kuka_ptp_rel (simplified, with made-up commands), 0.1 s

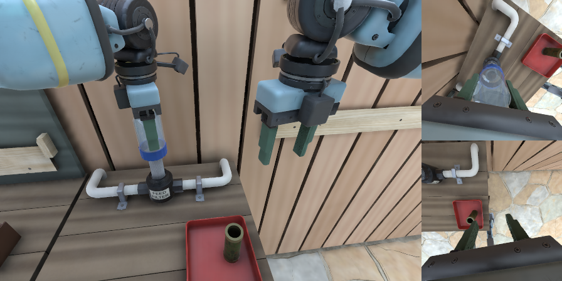R joints 157 50 -96 113 -65 99 -116, 448 -229 974, 1 1 -100, 0 -100 -1, 60. L joints 151 -5 -110 47 -57 92 142, 612 -21 948, 0 0 -100, -100 -7 0, 57. Torso joints 264. Base. Camera 239 -29 1182, 77 -26 -58, -32 -95 0

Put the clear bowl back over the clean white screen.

R: PTP_REL {A1 -0.01, A2 0.09, A3 0.01, A4 0.10, A5 -0.01, A6 0.00, A7 0.01}
L: PTP_REL {A1 -0.90, A2 0.44, A3 -0.41, A4 1.55, A5 -0.58, A6 -1.54, A7 0.75}
L: GRIP(46.9)
